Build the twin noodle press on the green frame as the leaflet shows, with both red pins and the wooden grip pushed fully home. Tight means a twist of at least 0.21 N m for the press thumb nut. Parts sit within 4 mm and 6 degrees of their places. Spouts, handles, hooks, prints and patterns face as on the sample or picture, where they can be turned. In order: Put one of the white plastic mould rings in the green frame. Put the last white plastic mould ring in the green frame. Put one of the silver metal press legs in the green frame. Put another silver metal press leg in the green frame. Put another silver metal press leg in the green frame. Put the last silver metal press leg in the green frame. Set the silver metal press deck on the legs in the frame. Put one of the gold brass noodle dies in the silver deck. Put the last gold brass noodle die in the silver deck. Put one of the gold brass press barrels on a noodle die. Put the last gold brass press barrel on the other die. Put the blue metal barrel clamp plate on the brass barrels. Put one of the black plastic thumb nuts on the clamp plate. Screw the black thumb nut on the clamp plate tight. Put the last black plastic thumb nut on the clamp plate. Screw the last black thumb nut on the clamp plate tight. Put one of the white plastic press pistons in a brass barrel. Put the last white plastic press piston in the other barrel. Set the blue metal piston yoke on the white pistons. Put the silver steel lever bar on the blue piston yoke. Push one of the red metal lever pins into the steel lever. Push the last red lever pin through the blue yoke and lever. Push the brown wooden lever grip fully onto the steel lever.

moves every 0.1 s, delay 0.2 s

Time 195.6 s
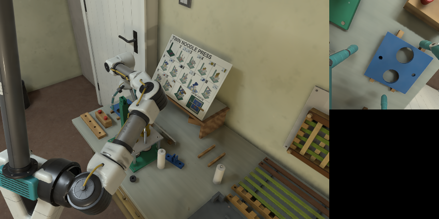C539 R461714514500600501435500576149t500433705i576544700m424544700e497630429

Rt500505499
Rt500505499
Rt500506499
Rt500506499
Rt500506499
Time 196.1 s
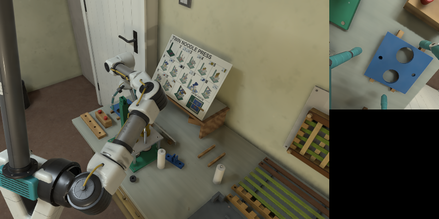C539 R461714514500600501435500576143t500441703i576544700m424544700e497630429

R499502500500499500500t500511497
R498508501t500511497
R498514501
R498517501500499500500
R498517500t500501500
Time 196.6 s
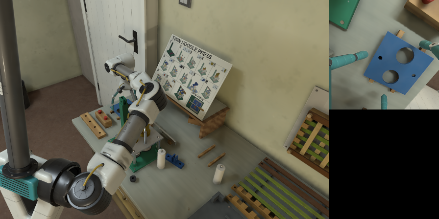C539 R461717515500600501434499575133t500457700i576544700m424544700e497632430

R498515500
R499511499
R499506499
hold
hold
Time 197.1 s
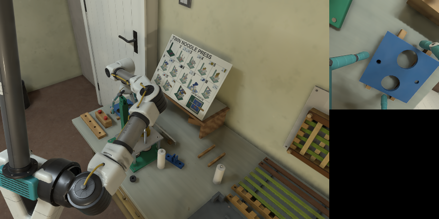C539 R460723515500600500434499575132t500458700i576544700m424544700e497635430

hold
Rt500507500i488493502m512493502
hold
Ri489494501m510494501
Ri489495500m511495500
Ri489496500m511496500
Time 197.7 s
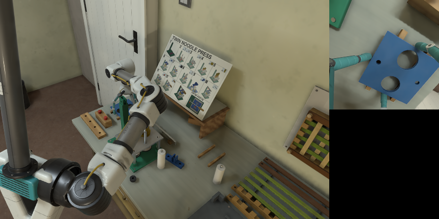C539 R461723515500600501434499575116t500464700i569538701m431538701e497635430

hold
Rt500502499i489498501
Rt500503499
Rt500504499
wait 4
R499497499
hold
hold
R498487499
R499475499e496490499
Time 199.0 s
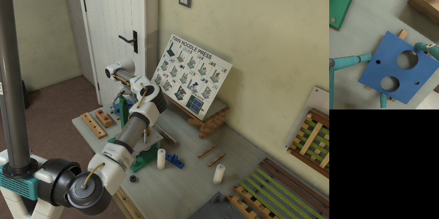C539 R461723515500600500434500575115t500464699i568538699m432537700e497635430

R501457497e496480496
R503444493
R508437487
R514436480
R520440472e519471475
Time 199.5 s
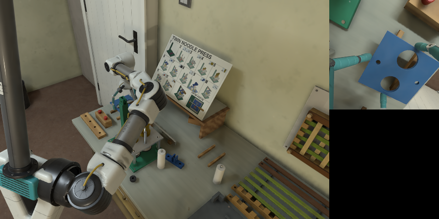C539 R461712514500600500434500575115t500465699i568538699m432537700e497629429

R526445465
R530453459
R534461454
R537469451e538487458
R539474449e538489453
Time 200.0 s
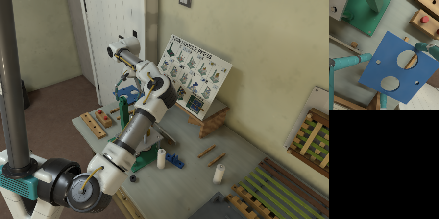C539 R470688503500600501434499575115t500465699i568538699m432537699e507617417

R540477448e536492453
R540479447e535496452
R539479446e534500450
R537479445e532503449
R530479443e528503448
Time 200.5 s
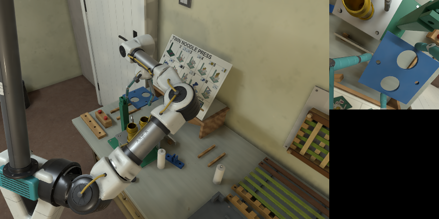C539 R488678483500600501434499575115t500465699i568538699m432537699e524612397

R521480440e525504448
R503481439e519502452
R485484440e514501458
R468491445e509500467
R461500452499501500500e505499476
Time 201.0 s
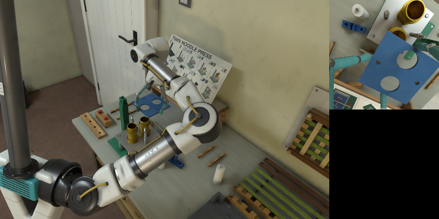C539 R500669457500600501434499575115t500465699i568538699m432537699e537612371

R466510465e504502486
R477516479e505505491
R489514490
hold
hold
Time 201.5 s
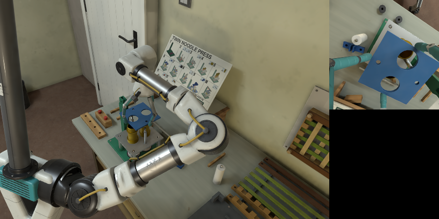C539 R489671441500600501434500575115t500465699i568538699m432537699e539612365

hold
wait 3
R498498500
hold
hold
R498503499
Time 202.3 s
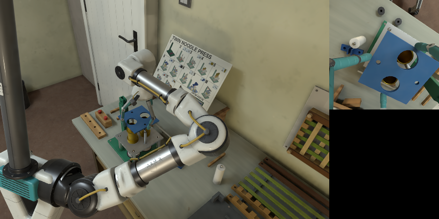C539 R488674440500600500435500576115t500465699i568538699m432537699e539612365

R498507499501500500500
R498509499
R498508499
R498507499
R498507500
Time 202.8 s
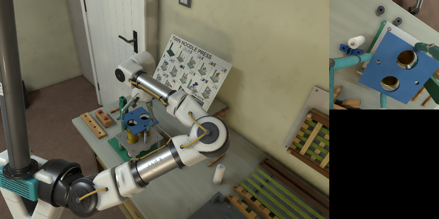C539 R488676440500600501435499576115t500465699i568538699m432537699e540613365

R499510500
R499513500
R499513499
R498510499
hold
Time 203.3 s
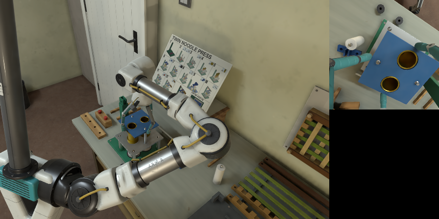C539 R488681440500600501434500576115t500465699i568538699m432537699e541615365

R498501499
hold
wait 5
Rt500492500i507504500m493504500
Rt500488500
Rt500489500i507504500m493504500
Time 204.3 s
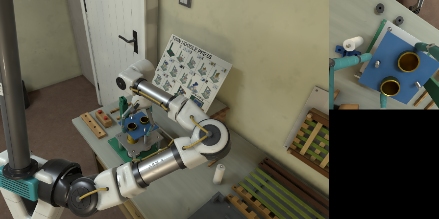C539 R488683440500600501435499576115t500464699i568538699m431537699e541617365

R499500499t500499500i505503500m495504500
Rt500504500i502502500m498502500
Ri499500500m501501500
Ri498500500
hold
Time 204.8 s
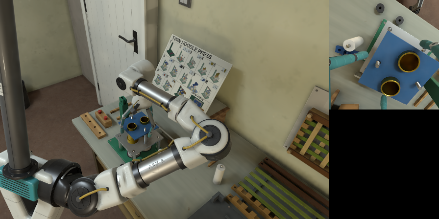C539 R488684440500600501435499576134t500457699i577544700m423543700e542617365

hold
R498491500e498496499
R498483500
R498478500
R499478499
R499484499
hold
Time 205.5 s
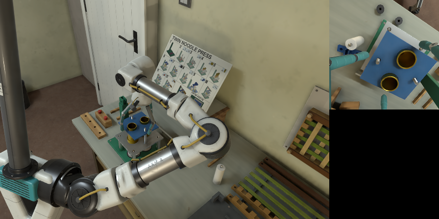C539 R488679440500600501435499576132t500457699i576544700m424543700e541615365

hold
hold
hold
R498488500500498500500t500505501i496497500m505498500
R498476500500496499500t500511501i491495500m509495500
R497458502501493499500t500512500i490494500m510494500e492486500
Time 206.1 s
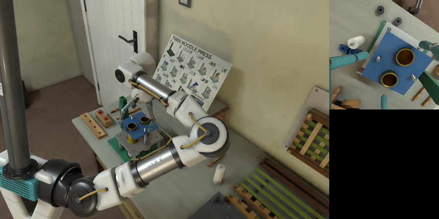C539 R488676440500600501435499576132t500457699i576544700m424543700e540614365

R496449504502491498500t500506500i490495500m510494500e489482502
R493463511502489498500t500505500i490494500m510494500e489486509
R490487517502488498500i490494500m510494500e493495516
R491510516501490498500i490494500m510494500e498503515
R494520510501493499500i490494500m510494500e503508509
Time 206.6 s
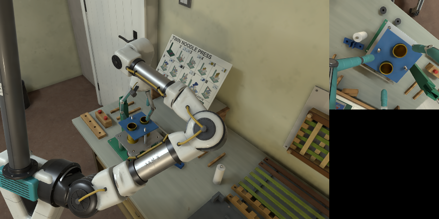C539 R487661442501600503426499567097t500471700i559534700m441534700e536607367

R497516503501496499500i490494500m510494500
Ri490494500m510494500
Ri490494500m510494500
Ri490494500m510494500
Ri490494500m511494500
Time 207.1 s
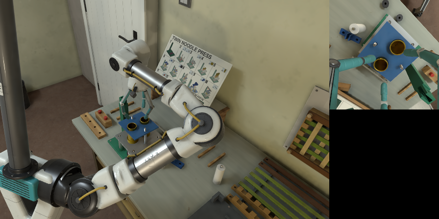C539 R485667446502600504421499561070t500473700i542524700m458524700e536609369

Ri489494500m511494500
Ri489494500m511494500 B499500499
Rt500506498i494497498m506497498 B493505493
Rt500517495i482489494m519489494 B482514482
Rt500502500i497498500m504498500 B471524471
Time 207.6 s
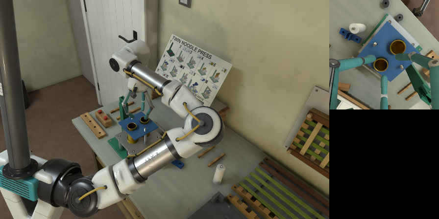C539 R486667446502600504421499561044t500473700i526515700m475514700e535609368

Rt500492502i503502502m496502502 B462531463
B456535457
Ri503502501 B454537454
B456536455
B461531460
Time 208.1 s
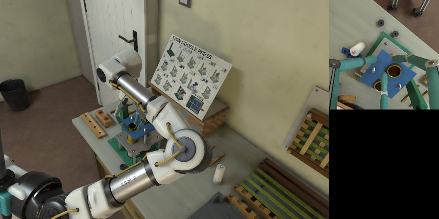C539 R479667425503600504428499570039t500474699i522513699m478513699e520608344

B468524468
B478516478
B490507489
hold
hold
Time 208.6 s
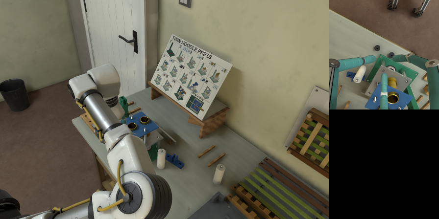C539 R467667401504600504439499579041t500473699i523513699m477513699e498609313

R499499499
hold
hold
hold
hold
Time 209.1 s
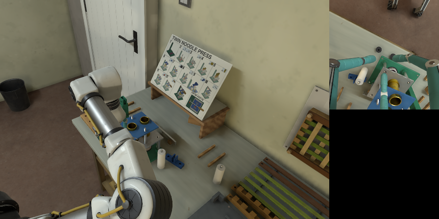C539 R469667400503600504439499579041t500473699i523513699m477513699e498609314

hold
hold
R498507503500497499500
R497518508501493499500
R497534515501488497500
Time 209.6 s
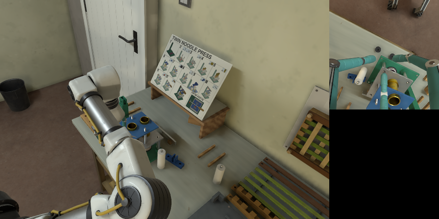C539 R468667401504600504438499579041t500473699i523513699m477513699e498609314

R497546520501484496500e509517517
R496554523501481496500e509519521
R495557525501479496500e509521524
R495559525502479495500e509524526
R495559525502479495500e509526526
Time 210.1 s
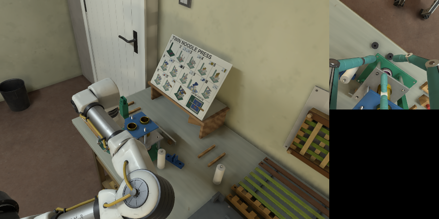C539 R468684408507600505424501565041t500473699i523513699m477513699e500614320

R495559523501479495500e508525524
R495556521501480495500
R496547516501483496500
R497535511501487497500
R498519505
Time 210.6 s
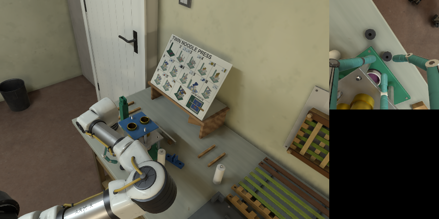C539 R466709418511599509409507540041t500473699i523513699m477513699e503623331

R499509502
hold
hold
hold
R498508500
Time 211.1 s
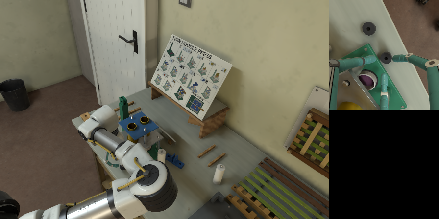C539 R466716420512599511406508532041t500473699i523513699m477513699e504627335

R498517499
R499523499500500499500
R499523500e503512504
R499516500e502507502
hold
hold
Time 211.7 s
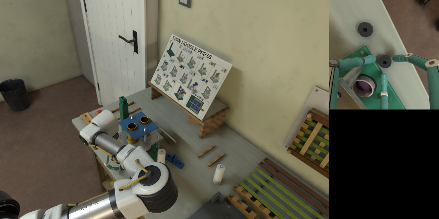C539 R466722420513599511406509532041t500473699i523513699m477513699e504631336

hold
hold
Rt500502500i498499500m502499500
Rt500504500i496498500m504498500
Rt500504500i496498500
Rt500504500i496498500m504498500
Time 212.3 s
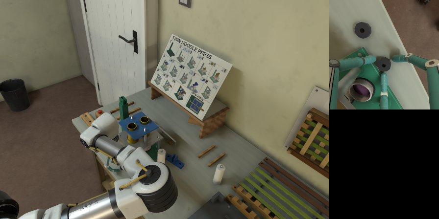C539 R466725420513599511406509532036t500476699i521512699m478512699e504631337

Rt500504500i496498500m503498500
Rt500504500i496498500m503498500
Rt500504500i496497500m504498500
Rt500502499i496497499m504498499
Rt500507497i490494496m510494496
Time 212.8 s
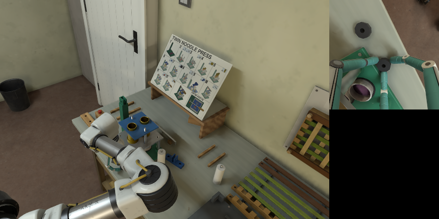C539 R466725420513599511406509532027t500481700i517510700m482510700e504631337

Rt500512495i483490493m517491493
Rt500513496m517491494
hold
Rt500511497i483491493
hold
